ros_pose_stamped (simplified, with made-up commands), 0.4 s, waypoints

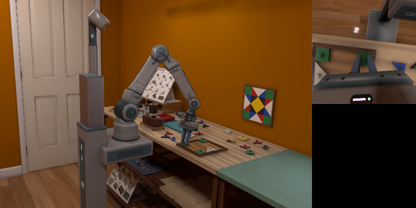R 337 -201 32, -29 -6 -95, -21 98 0, 20. Base. Camera -696 -1499 604, 53 82 -21, 85 -53 2
pose: {position: {x: 0.3367, y: -0.2010, z: 0.0317}, orientation: {x: 0.105, y: -0.983, z: 0.014, w: 0.150}}
gripper: {position: 0.0196}
base: {forward: 0.0000, left: 0.0000, turn_left: 0.000}

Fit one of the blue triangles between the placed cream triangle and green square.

pose: {position: {x: 0.3380, y: -0.1972, z: 0.0559}, orientation: {x: 0.101, y: -0.983, z: 0.013, w: 0.152}}
base: {forward: 0.0004, left: 0.0000, turn_left: 0.001}
